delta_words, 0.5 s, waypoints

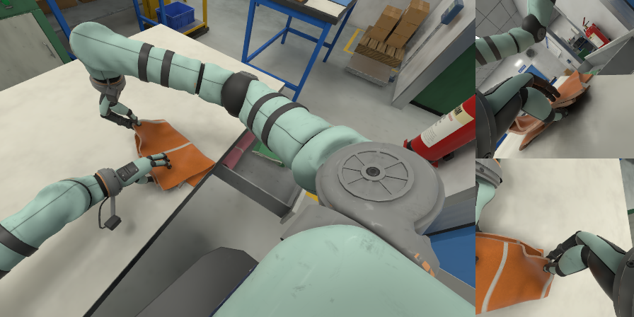R -231 426 371, 50 86 7, -86 51 -7, 2, tips 12 27 106, 19 42 105, 1 41 107. L -143 484 265, 41 81 42, -57 59 -58, 25, tips 13 -20 104, 18 -58 105, 4 -58 105. Base. Head -43 49. Camera 1307, 10 83 55, 99 -12 0

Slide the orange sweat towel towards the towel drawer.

R right 0 close 2t502522492i497488495m502492495 L left 3 down 3 near 2 close 12t500495500i500507500m500507500 B500500500 E500500
